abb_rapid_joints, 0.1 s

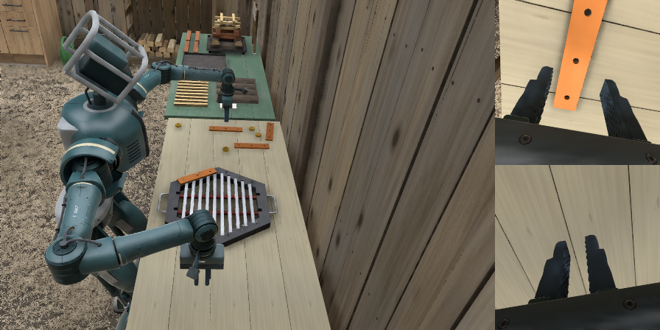R joints 98 88 -94 110 -88 94 -69, 365 -444 140, -1 0 -100, -100 -1 1, 18. L joints 77 76 -81 70 89 -85 -6, 440 575 77, 1 -1 -100, 0 -100 1, 50. Torso joints 373. Base. Camera 391 -1133 1037, 8 80 -59, 100 -5 7
T_ROB_R: MoveAbsJ [97.9,87.9,-94.3,109.8,-88.1,93.5,-68.5], vmax, fine, tool0;
T_ROB_R: g_MoveTo 17.6;
T_ROB_L: MoveAbsJ [76.8,75.8,-80.9,69.9,88.6,-85.0,-6.3], vmax, fine, tool0;
T_ROB_L: g_MoveTo 49.9;
Set_torso [372.8];
Set_base [0.0,0.0,0.0];

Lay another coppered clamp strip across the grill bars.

T_ROB_L: MoveAbsJ [73.0,74.9,-81.7,68.4,89.3,-80.4,-6.9], vmax, fine, tool0;
Set_base [-0.1,0.0,0.0];
